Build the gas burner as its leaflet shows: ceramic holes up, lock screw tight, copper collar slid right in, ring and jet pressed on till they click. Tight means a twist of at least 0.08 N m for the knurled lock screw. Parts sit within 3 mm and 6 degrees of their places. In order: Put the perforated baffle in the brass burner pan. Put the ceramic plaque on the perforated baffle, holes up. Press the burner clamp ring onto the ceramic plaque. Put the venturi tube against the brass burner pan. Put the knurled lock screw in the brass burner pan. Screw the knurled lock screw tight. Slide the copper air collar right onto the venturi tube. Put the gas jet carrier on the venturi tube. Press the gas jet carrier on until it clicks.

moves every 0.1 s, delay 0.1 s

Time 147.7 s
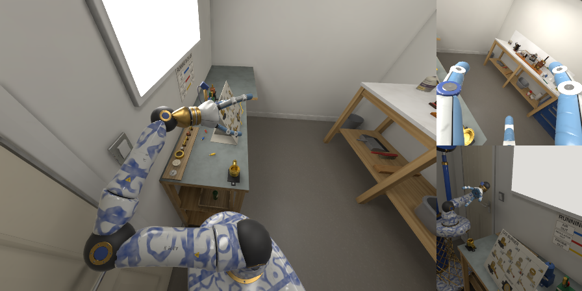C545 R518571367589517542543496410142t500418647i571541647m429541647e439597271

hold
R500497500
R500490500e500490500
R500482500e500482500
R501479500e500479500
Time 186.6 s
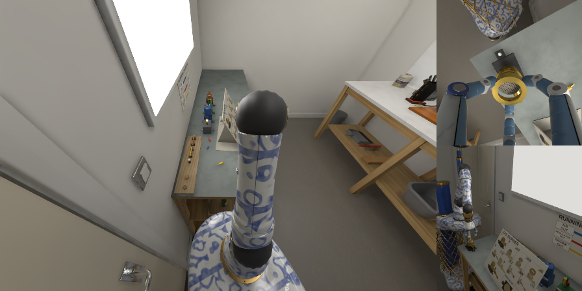C545 R540666361500600501446499584051t500467646i529517646m471517646e520539313

R501508500
R500508500
R500507500
R500508500
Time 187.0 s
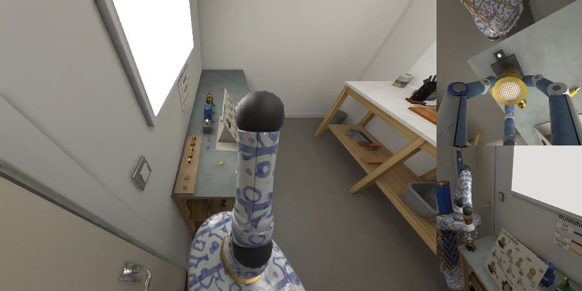C545 R541668361500600501446499584051t500467646i529517646m471517646e521541315

R500511500
R500512500i461477476m539477476
hold
hold
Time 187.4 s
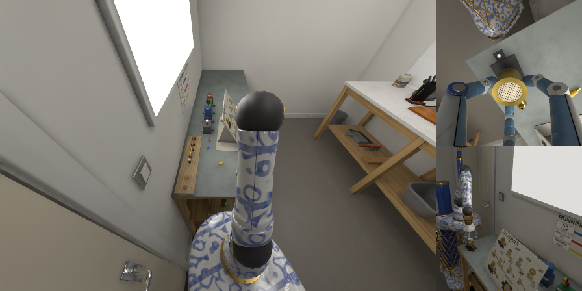C545 R541669361500600502446498584051t500468645i530517646m471517646e521541316

R500507500
R500502500
R500499500
R500496499
R500495499
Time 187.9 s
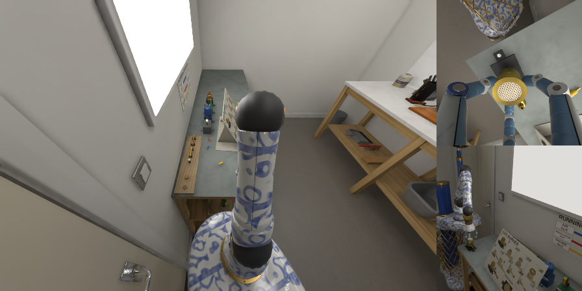C546 R540668360500600501446499584051t500467645i530517646m471517646e521540314

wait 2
Rt500516494i478487491m522487491
Rt500501500i499500500m501500500
Rt500499500i501500500m499500500
Rt500499500i501500500m499500500
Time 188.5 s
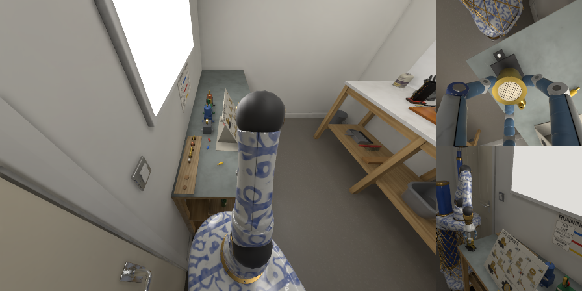C546 R540668360500600501446499584054t500466646i531518647m469518647e521540314

Rt500498499i501500499m499500499
R500500500t500498500i501501500m499501500
Rt500494500i505503499m496503499
Rt500495501i504503500
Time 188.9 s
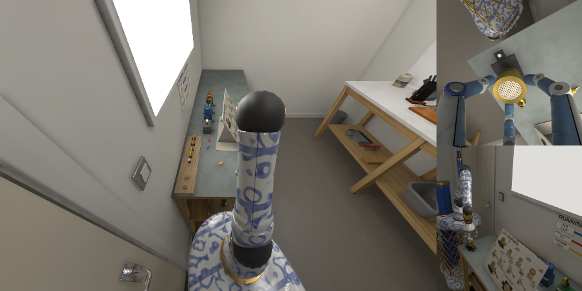C545 R540668360500600501446499584060t500463646i533519647m467520647e521540314

Rt500496501m497502500
hold
Rt500499500
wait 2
R500494501t500506500i495497500m505497500
R498489501500501500500t500512500i490495500m509494500
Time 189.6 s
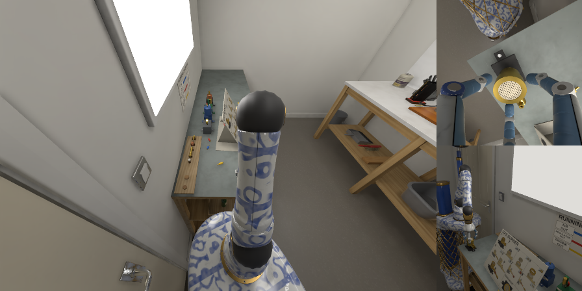C545 R540667360500600501446499584067t500459646i536521646m464521647e521540313

R490486505499508501500t500512500i490494500m510494500
R481486510498516503500t500504500i494496500e487499497
R471491515496527504500t500508498i489494497m511494497e483503505
R463497518495537505500t500502500i499499500m501499500
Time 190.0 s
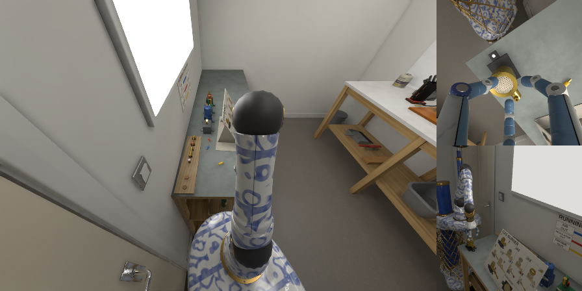C545 R534661364497600500462499592045t500470646i526515646m473515646e516539312

R458500521495541506500t500504499i495497499m505497499
R456501522495542507500t500513495i484491493m516491493
R457502522495542507500t500502500i497499500m503498500
R457502523495542507500t500508498i491495496m509495496
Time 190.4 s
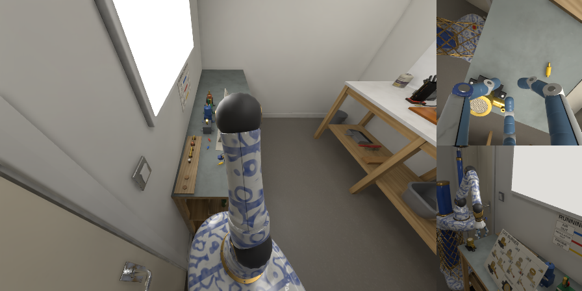C545 R513661374486599496531508595018t500481643i514508642m486508642e508544318

R458502525496542507500t500492503i510505504m491505504
R460503526495542507500
R463503526492541506500i509505504
R466503526488540505500
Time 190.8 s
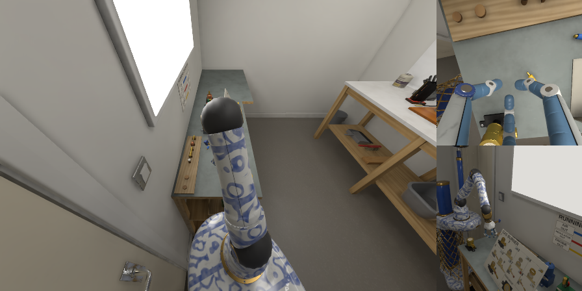C545 R497662384476597499575519563033t500474646i521512646m479512646e499550324

R468503527486540505500
R470503528486540505500
R471504528486540505500
R471504529486540506500e486527518
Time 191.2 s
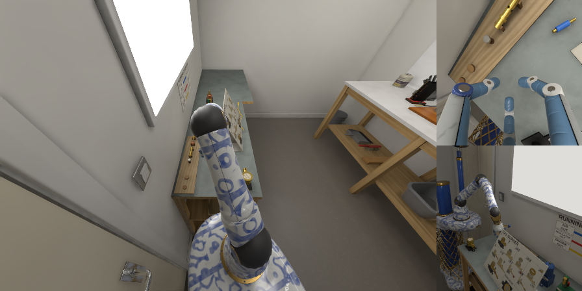C545 R483663397468595495595532503037t500473646i523513647m477513646e492561333

R472504530486540506500e489527517
R472504530486540505500
R473505529486540505500
R475505527486538505500
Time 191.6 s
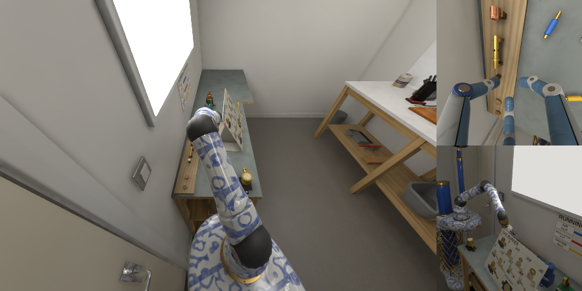C546 R470665409459591496575531441037t500473646i523513647m477513646e487573340

R479507522489531504500
R483509517493522503500
R487509510497512502500
R492509505
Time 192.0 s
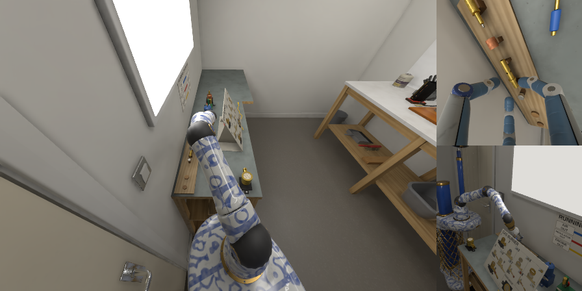C546 R460669419454589501542523412037t500473646i523513647m477513646e486581343

R496506502
hold
hold
hold
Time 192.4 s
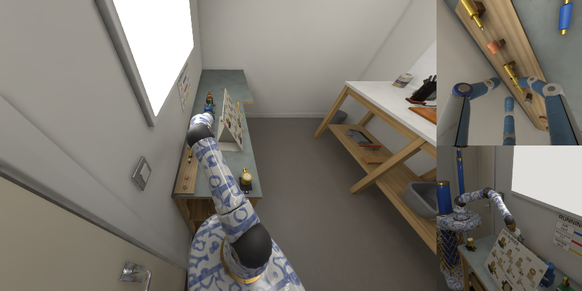C545 R459670419453588501542523412037t500473646i523513647m477513646e486582344

hold
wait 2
R498504500
R496510500
R495513499
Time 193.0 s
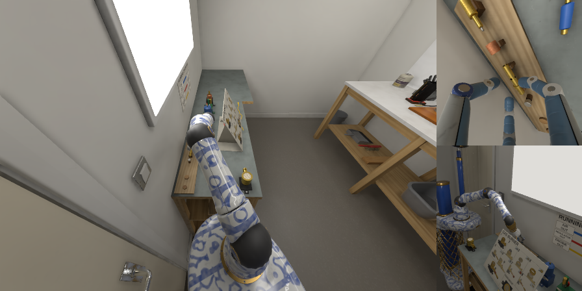C545 R458672419453588501542523412037t500473646i523513647m477513646e485583344

R494514499
R494512500
R495510500500501501500
R497505500
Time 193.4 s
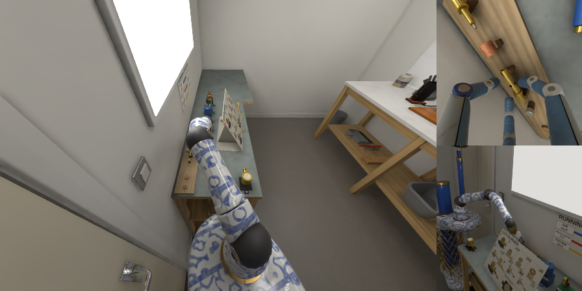C546 R455678419453588501541523412037t500473646i523513647m477513646e484586345

R499501500
hold
Rt500504501i495497500m504498501
hold
Rt500505500i495497500m504498500
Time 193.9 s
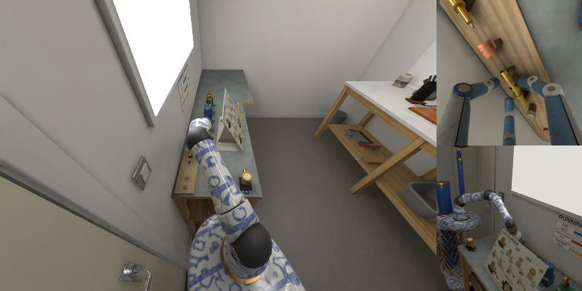C545 R455678419453588502541524412032t500476647i520511647m479512647e484586345

Rt500506500i495497500m505497500
Rt500506500i495497500m505497500
Rt500505500i499500500m505497500
Rt500506499m505497499
